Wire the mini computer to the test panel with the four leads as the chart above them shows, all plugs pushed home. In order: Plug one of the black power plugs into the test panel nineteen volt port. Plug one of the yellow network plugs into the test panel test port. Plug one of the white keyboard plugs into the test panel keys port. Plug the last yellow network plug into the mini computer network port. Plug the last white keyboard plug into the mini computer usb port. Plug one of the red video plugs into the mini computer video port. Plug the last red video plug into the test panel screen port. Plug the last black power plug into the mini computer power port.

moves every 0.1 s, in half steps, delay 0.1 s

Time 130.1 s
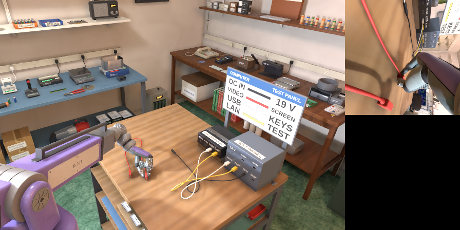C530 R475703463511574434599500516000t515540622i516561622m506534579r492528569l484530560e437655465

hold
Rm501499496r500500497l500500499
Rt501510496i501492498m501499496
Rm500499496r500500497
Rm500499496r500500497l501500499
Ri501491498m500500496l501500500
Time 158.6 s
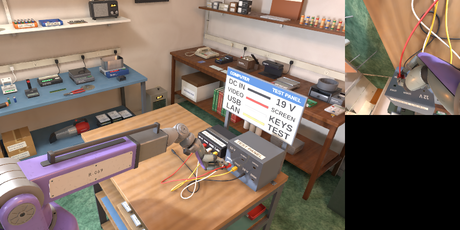C530 R563674448597501475500600503000t514541622i517560622m506533571r492529565l483531556e499642447

R547516533
R533510525
R520504515500500500500t507525488i503477492
R510500506t506517493i501485495m501499499r500500498
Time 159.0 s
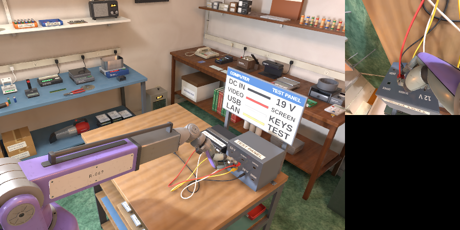C530 R572678454597501476500600503000t514541622i517560622m506533571r492529565l483531556e507644452

R504498502t505513495i500489497
hold
Rm500500499
Rt501513495i502487497
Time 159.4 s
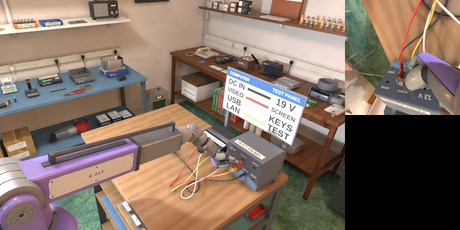C530 R573678455597501476500600503000t518541622i516562622m507532570r492528564l483531556e507644452

hold
hold
hold
R498498499
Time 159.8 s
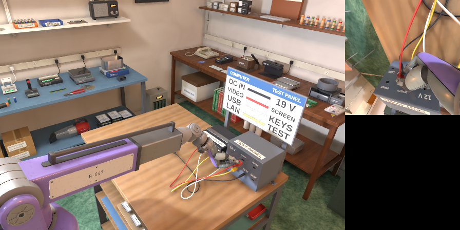C530 R573678455597501476500600503000t517540623i516561622m507533570r492528564l483531556e507644452

hold
hold
R499498497t500514494
hold
hold
